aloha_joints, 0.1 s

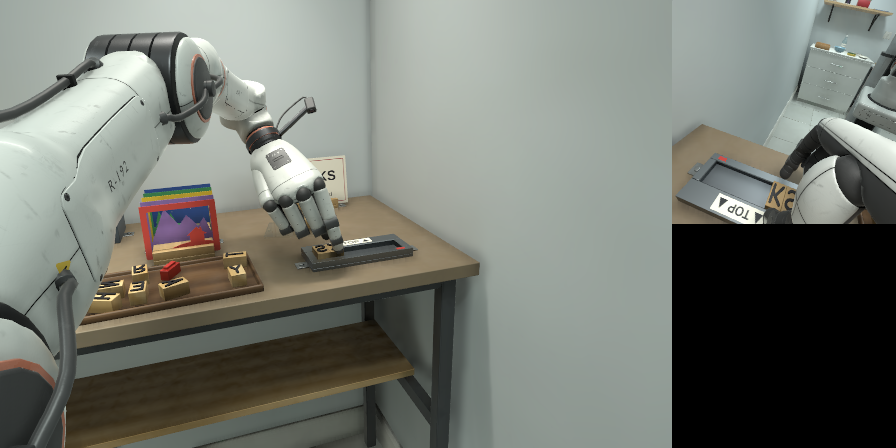R joints 2 65 36 -85 141 113, 713 -174 848, 11 -37 -92, -96 -27 0, 29, tips 21 32 176, 21 101 178, 10 63 94, -14 59 83, -33 59 75. Torso joints 414. Camera -68 -178 1125, 95 -1 -31, -2 -100 -4
[0.031, 1.127, 0.633, -1.481, 2.457, 1.976, 0.21, 0.021, 0.032, 0.176, 0.021, 0.101, 0.178, 0.010, 0.063, 0.094, -0.014, 0.059, 0.083, -0.033, 0.059, 0.075, 0.414]

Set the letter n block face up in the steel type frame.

[-0.002, 1.018, 0.799, -1.413, 2.334, 2.057, 0.22, 0.021, 0.032, 0.176, 0.021, 0.101, 0.178, 0.008, 0.063, 0.102, -0.015, 0.058, 0.092, -0.030, 0.056, 0.082, 0.414]
